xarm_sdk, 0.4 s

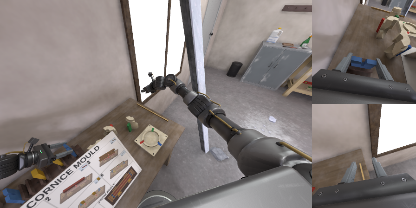R 816 -86 184, 65 44 -62, 57 -82 0, 46. L 494 421 88, 51 -59 -63, -76 -65 0, 67. Base. Camera 131 -18 683, 70 -16 -70, -23 -97 0
right.set_servo_cartesian([815.6, -86.1, 183.7, 179.6, -51.4, 34.8])
right.set_gripper_position(357)
left.set_servo_cartesian([493.8, 420.9, 88.1, -179.8, -51.0, -49.5])
left.set_gripper_position(517)
base.move(0.0, 0.0, 0.0)

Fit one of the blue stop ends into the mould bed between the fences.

right.set_servo_cartesian([815.4, -86.2, 183.9, 179.6, -51.4, 34.8])
left.set_servo_cartesian([487.8, 427.5, 158.0, -180.3, -51.1, -47.2])
left.set_gripper_position(442)
base.move(0.3, 0.0, 0.0)
